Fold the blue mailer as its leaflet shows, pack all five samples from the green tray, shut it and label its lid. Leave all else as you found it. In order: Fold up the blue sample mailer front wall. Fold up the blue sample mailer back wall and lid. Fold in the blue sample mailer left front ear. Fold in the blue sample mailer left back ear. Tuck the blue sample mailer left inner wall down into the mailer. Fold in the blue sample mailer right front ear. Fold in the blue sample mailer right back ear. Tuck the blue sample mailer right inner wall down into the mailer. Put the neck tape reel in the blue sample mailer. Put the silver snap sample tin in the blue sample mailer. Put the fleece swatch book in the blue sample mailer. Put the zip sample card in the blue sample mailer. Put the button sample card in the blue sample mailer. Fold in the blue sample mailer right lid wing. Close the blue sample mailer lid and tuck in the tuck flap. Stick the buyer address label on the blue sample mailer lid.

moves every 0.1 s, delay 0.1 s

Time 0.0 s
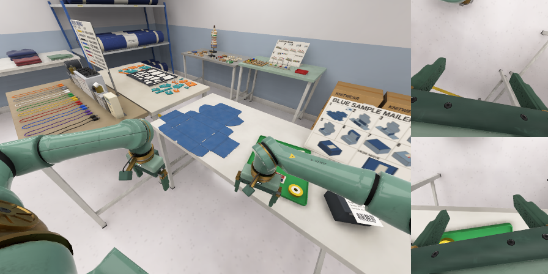C540 R542633324500600500411500545110e587561270 L452622333500600501411499545110e387565303 E527540

hold
R500499500
R501499500500503500500
R503498501501507501500
R505497502501511501500 L500499499
R506495504502515502500e506495498
R507493505502519502500e507492498
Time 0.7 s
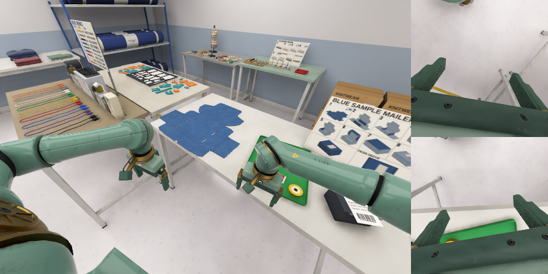C540 R543632325499600501417499555110e588561269 L452622333500600501411500545110e387565303 E527540

R509491506502523503500e509492497
R511490507503527504500e511493496
R513489508503531505500e512492495
R514488509503534506500e512491495
R515485510503537507500e513491494
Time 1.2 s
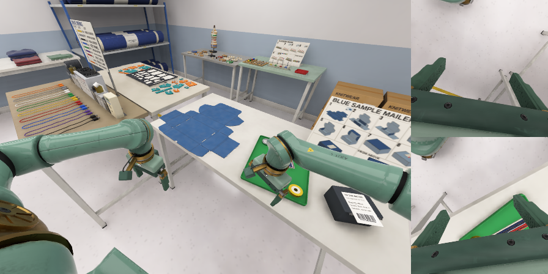C540 R549627329494600507452491587110e593557268 L452622333500600501411500545110e387565303 E527540

R516484509502539508500e514491493
R516482509502542510500e515490492
R517482510502543511500e515489491
R517480510501544512500e515489489
R518479510501545513500e515488489
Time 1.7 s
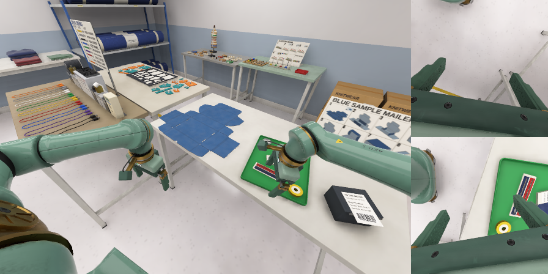C540 R558618335487597519534486593110e602551262 L452622333500600501411500545110e387565303 E527540

R517478509501544514500e515488489
R518477509500544516500e515489488
R517476508500543517500e515489486
R516476508499542518500e513489487
R515478506499540518500e512490488
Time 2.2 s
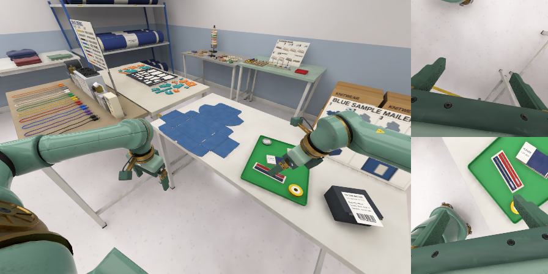C540 R566607339481593532588502547110e608546257 L452622333500600501411500545110e387565303 E527540

R515478506499537518500e511491489
R515478505499535518500e511493488
R513478505498532518500e509492489
R511481504498528516500e508493489
R511483503499526515500e507493491
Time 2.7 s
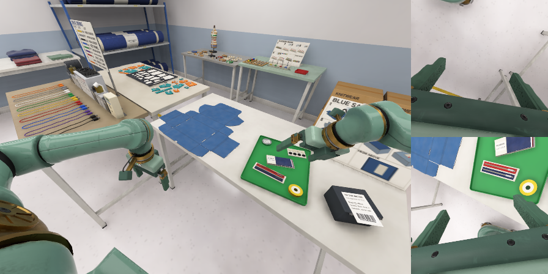C540 R574596342475587544593533486110e614541252 L452622333500600501411500545110e387565303 E527540

R509484503499522514500e506494492
R508486502499518512500e505495493
R506490501499514509500e504496494
R504492501500510507500
R503495500500506504500
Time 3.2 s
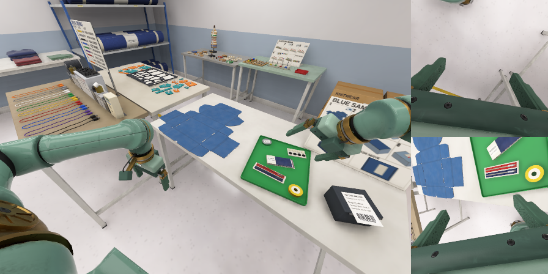C540 R578589343474582551574551456110e617538247 L452622333500600501411500545110e387565303 E527540

R501497500500503502500
hold
hold
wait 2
L501500501
L504500504502499499500
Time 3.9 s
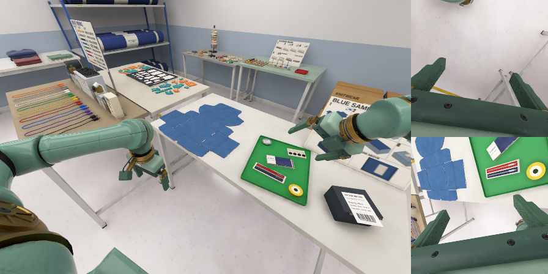C540 R578588343474581552571553453110e617538247 L452622333500600501411500545110e387565303 E527540

L507500509504497497500
L510499514506495495500e502500502
L514499519508494493500e502499503
L518497524510494492500e504501504
L522495529512493490500e505503505
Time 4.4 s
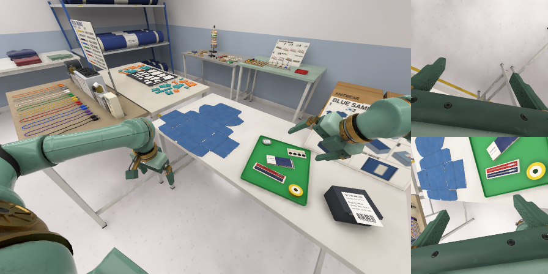C540 R578588343474581552571553453110e617538247 L458622340507599510408503539110e389567304 E527540

L525492535515493488500e507503506
L529489540517493486500e506503506
L532483543519494484500e507502507
L536477545521496482500e509502508
L539469546522498481500e509502509
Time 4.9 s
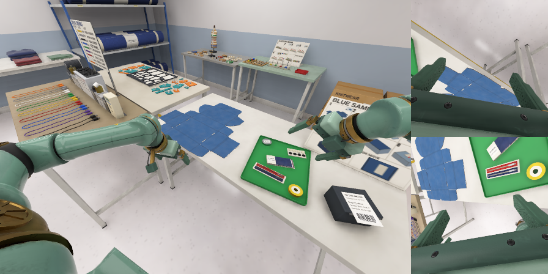C540 R578588343474581552571553453110e617538247 L472616360526588539406515531110e393568308 E527540

L542461545524500479500e511501510
L544454541526503479500e511501510
L547447535528507479500e513499511
L550441526529512479500e514499512
L551438515529516481500e514498512
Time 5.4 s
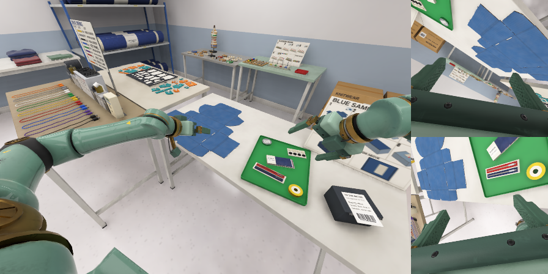C540 R578588343474581552571553453110e617538247 L492597380552555566415530543110e398569313 E527540

L552437503529520483500e516497513
L552439489529524486500e517495514
L551446475529527490500e517493514
L549456463528530495500e518492514
L544469454527532500500e518490513
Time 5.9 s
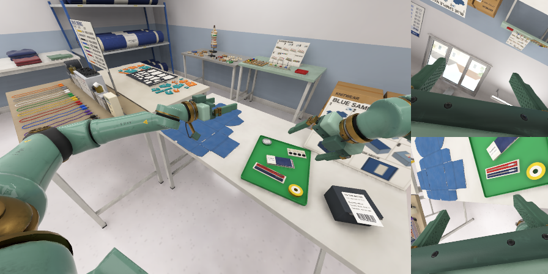C540 R578588343474581552571553453110e617538247 L519566379584504554446517582110e407566320 E527540

L539483448526534505500e519489513
L531498447524533510500e518487512
L523515449522533517500e519485512
L513526456520530521500e518483511
L504535465519527525500e516481510
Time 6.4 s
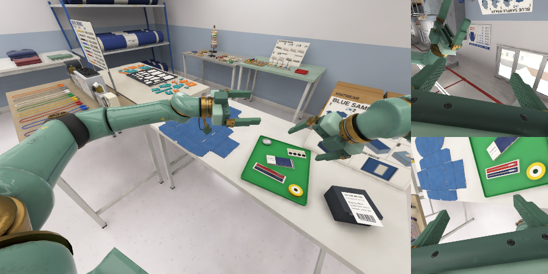C540 R578588344474581552571553453110e617538247 L537561355600504500501473596110e416560327 E527540

L494540476518523528500e517480510
R500499499 L485543488517519531500e515479508
L478541499516514533500e515479507
L472536509515509533500e515479506
L468530516514506532500e514480505
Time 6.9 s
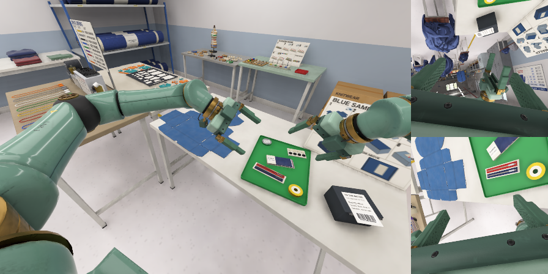C540 R578588343474581552571553453110e617538247 L532583345575561473557463573110e426548332 E527540

L465523521513502531500e513480504
L465516525512499529500e512481503
L466509526512497526500e511482502
L467503525511495524500e509482501
L470499523510494521500e509485501
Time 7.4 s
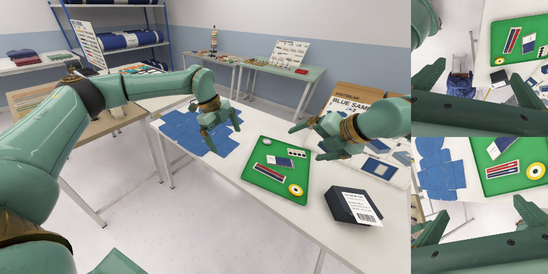C540 R578588343474581552571553453110e617538246 L516592355539591487572480567110e430541333 E527540

L474497520509494518500e509487501
L478495517508494515500e506489500
L482494514506495512500e505492500
L487495510504496508500e504494500
L492496506503497505500e503495500
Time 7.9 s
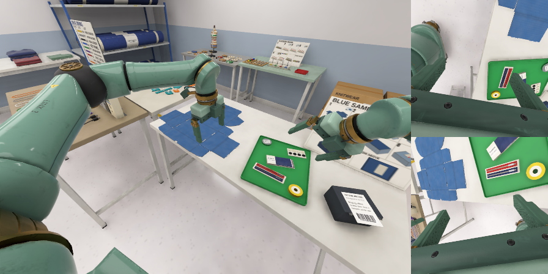C540 R578588343474581552571553453110e617538247 L504591365510599503569491572110e433535333 E527540

Le501499500
hold
hold
hold
hold
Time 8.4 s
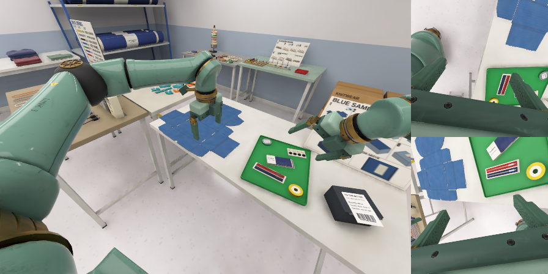C540 R578588343474581552571553453110e617538247 L502590367506600506567492574110e433534333 E527540

hold
hold
L499499499
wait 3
R500502500 L500501499
R500507500e501510501 L500507500e501508502
R500514500499500500500e503521502 L500515500500500501500e501517503
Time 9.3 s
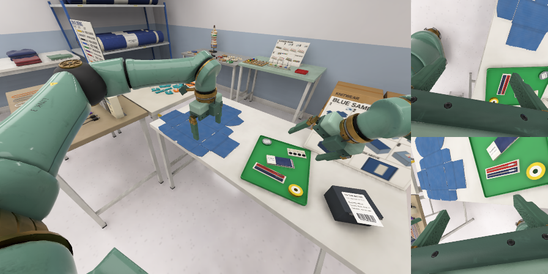C540 R579588343474581552571553453110e617538247 L501590367506600506567492574110e433534333 E527540

R500522500e505529502 L500522500e500526505
R500527501e506533502 L501526500e499530505
R500530500e506535502 L500530500e498531506
R500527499e506532502 L500527500e498529505
R500524499e506529502 L500523500e498527505
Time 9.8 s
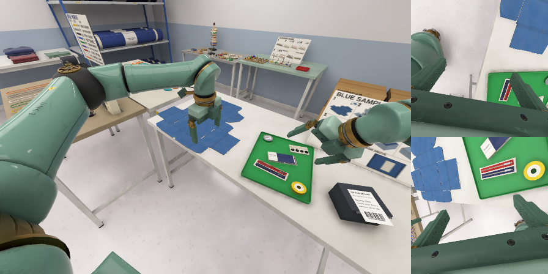C540 R577590341473582551571553453110e618543245 L500592364505600506567493574110e431537332 E527540

R499521500e506528502 L500521499e498526505
R500522500e506529503 L500522499499500500500e498526505
R500523499e506529502 L499523500e498527506
R500522499e506529502 L500521499e498526506
R499521499e506529503 L500520499e498526506
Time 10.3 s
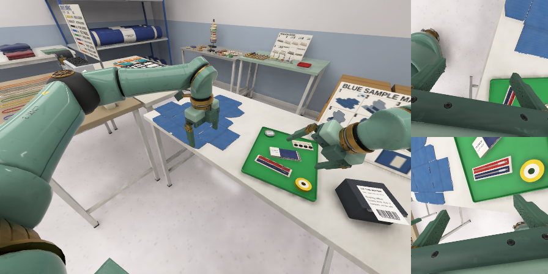C540 R575590336474582551571553453110e619546242 L498592360505600505567493574110e428539331 E527540

R499518499e506529503 L500518499e497526506
R500513499e506527503 L499514499501500500500e497524506
R500506499e504519502 L499507499e497516503
R499500499501500500500
hold
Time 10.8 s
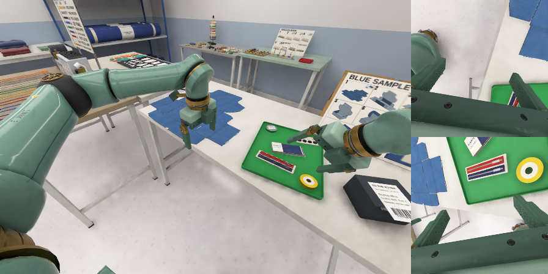C540 R573587331474582551571553453110e619548238 L495589355505600506567492574110e424539329 E527540

hold
L500501499
hold
E491502
E469507
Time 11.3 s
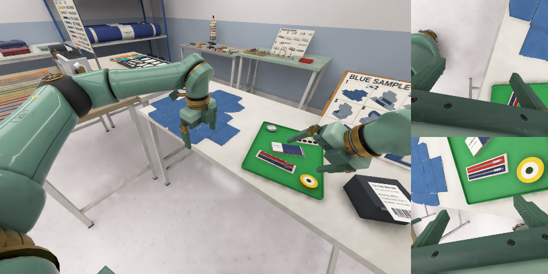C540 R572587331474581552571553453110e620548238 L495589355505600506567493574110e425540329 E527540

E441513
E424516
E429515
hold
hold
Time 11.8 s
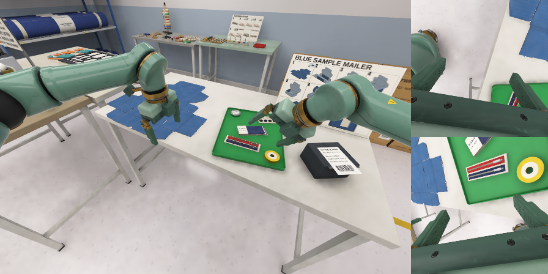C544 R539586349459581542581553476110e611547274 L458588348503600507542492590110e399538303 E510543

hold
hold
hold
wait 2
B500501500
B502507500
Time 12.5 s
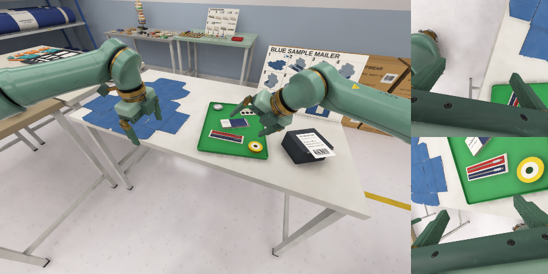C544 R533586351457581540582553480110e609547279 L453588346503600507538492592110e395538298 E507544

B505516500
B509526500
L498501501500500499500 B512536500
B514545500
B517553499
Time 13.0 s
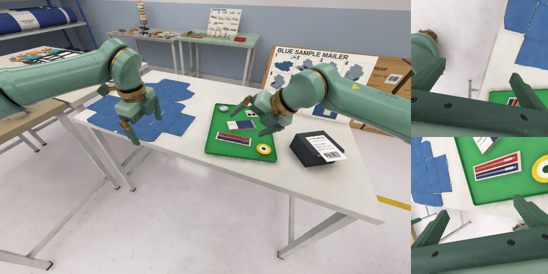C544 R533586351457581540582553480110e609547279 L453587346503600507538492592110e395538298 E507544

B519558500
B520563500
B520565500
B522568499
B522567500
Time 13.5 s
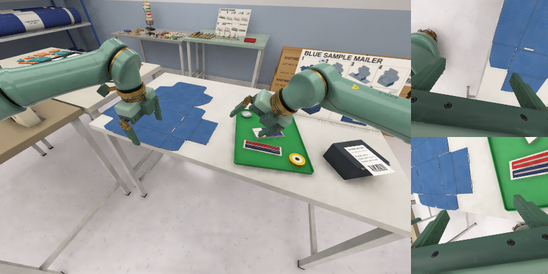C544 R533586351457581540582553480110e609547279 L453587346503600507538492592110e395538298 E507544

B521565500
B519561500
B517555500
B515547500
B512539500
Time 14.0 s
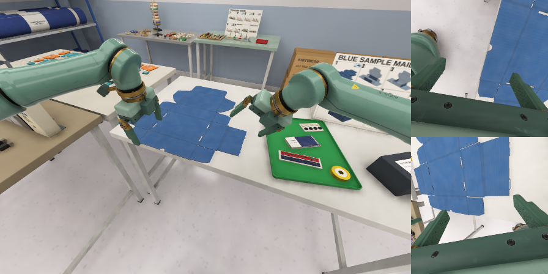C544 R533586351458581540583553480110e609547279 L453588346503600507538492592110e395538298 E507544

B509530500
B506520500
R501499499
hold
hold
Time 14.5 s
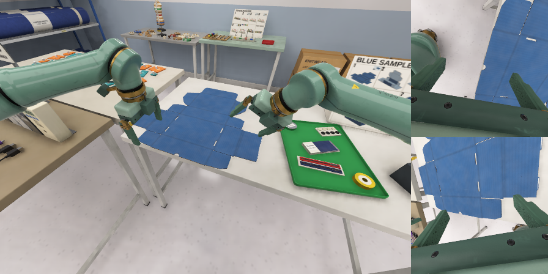C544 R533586351458582540583553480110e610547279 L453588346503600507538492592110e396538298 E507544

hold
hold
hold
L500499499
hold
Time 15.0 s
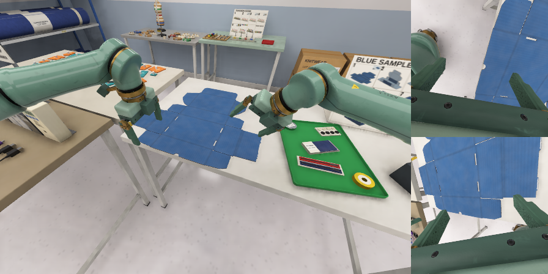C544 R533586351457581540582553480110e609547279 L453588346503600507538492592110e395538298 E507544

hold
hold
hold
R487514507500500500460 L514516501507500497460
R474529516500500500460 L529532503514500494460
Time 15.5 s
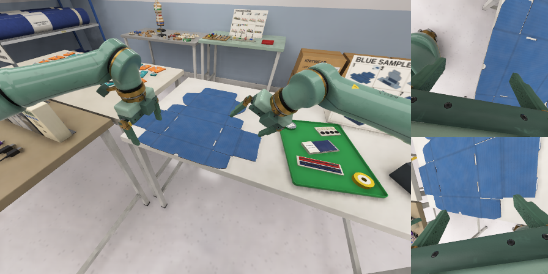C544 R533586351457581540582553480110e609547279 L453588347503600508538491592110e395538298 E507544

R466538520500500500460 L536541504518500492461
R467536520 L536540504518500492500
R468536519 L535538502517500492500
R468536519501500500460 L533537502516501493500
R469538519500500500460 L524532503511501495500
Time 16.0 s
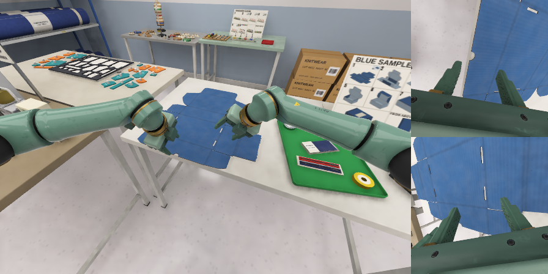C544 R516605361457581539583553480056e593556288 L471608349515592537534460585060e397554298 E507544

R473538517500500500460 L515526503
R483537510501501500470 L510522503502500499500
R493533503 L509521502
R500520500 L506513501
hold
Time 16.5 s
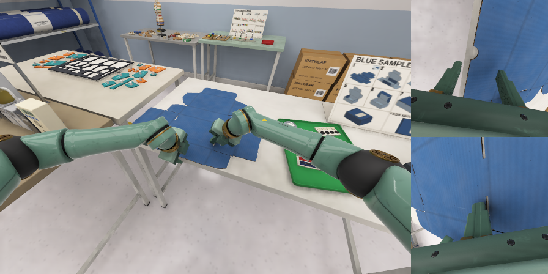C544 R506622367457581540582553481000e577566291 L478622351518588543534453582060e402564299 E507544

hold
R501507499499500499500
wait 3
L500500502
hold
hold
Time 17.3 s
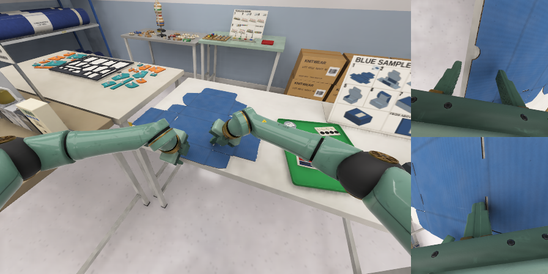C544 R507622367457581540582554481000e577567291 L478622351518588543534453582060e403565299 E507544

hold
L501499508
L502498514
L502494511502500499500
L501491504504500498500e497495500
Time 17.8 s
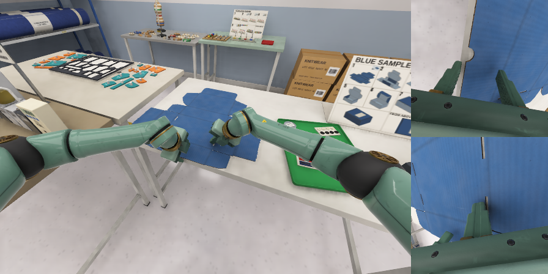C544 R507622367457581540582554481000e578567291 L478622354518588543534453582060e404565300 E507544

L501486505507500497500
L502482506509500497500
L504481509510500496500
L505482511509500496500
L506485512507500497500
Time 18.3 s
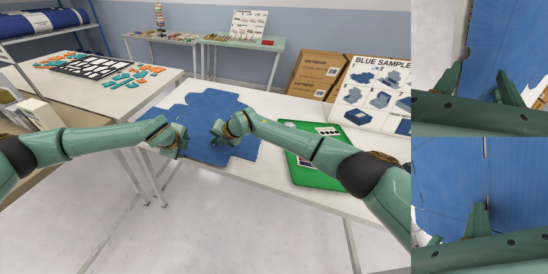C544 R507622368457581540582553481000e578567291 L479616356521583552531444577061e401564299 E507544

L507485514506500498500
L508488516504500498500
L508491517
L507495517499500500500
L506499514496500502469
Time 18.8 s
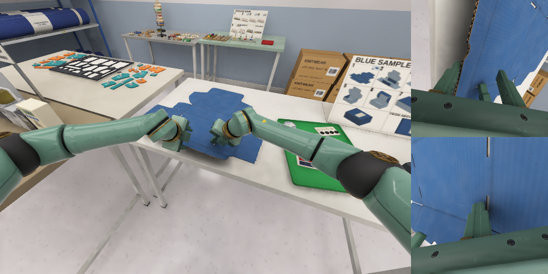C544 R507622368457581541582553481000e577567291 L481610362524578558530438572061e403563300 E507544

L502503505495499502500
R500503497 L499507496496499502460
R505481493499498499500 L495507491496500502469
R514458488501495498500 L495506491496500501500
R530453478506486496500 L496505492
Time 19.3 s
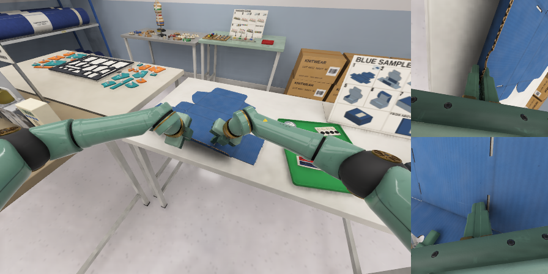C544 R508620366457581540583553481000e580565291 L482612363521583552532444576004e407562302 E507544

R542466466510478493500 L498505495
R550477459513472492500
R552481457514470491500
R552483457514469491500
R552483457514469491500
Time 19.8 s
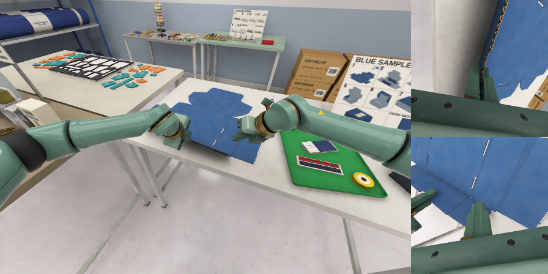C544 R529603350452579538588542523000e607556279 L481612362521583551533445576004e405562302 E507544

R552483457514469491500
R552483457514469491500
R551483457514469491500
R552483457515469491500
R552483456515469491500
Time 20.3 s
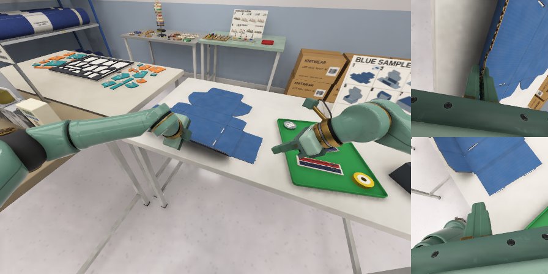C544 R558593326446578530562513578000e632547248 L481612362521583551533445576004e405562302 E507544

R552483457514469491500
R552482457514469490500
R548483459513471491500
R530490474508482495500
R512496490503492498500
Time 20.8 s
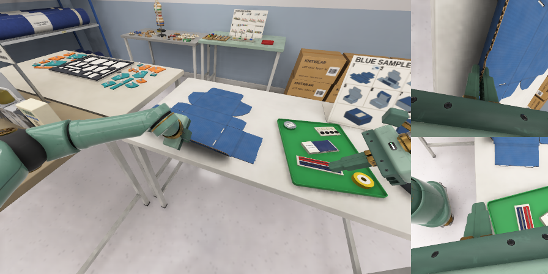C544 R582585307445580523519485597000e637543226 L481612362521583551533445576004e405562302 E507544

hold
hold
L504500493497503500500
L510496485497506500500
L516496468497505500500e500495501
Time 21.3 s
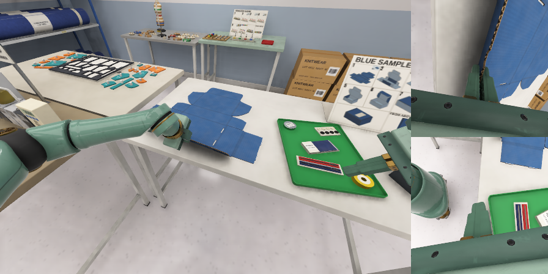C544 R585584304445581521512482598000e638542223 L482612361521583551535445576003e405562302 E507544

L515498455498504500500e496497499
L499500453498508499500e481498490
L478501462497513499500
L463501476496518501500
L457501489495520502500
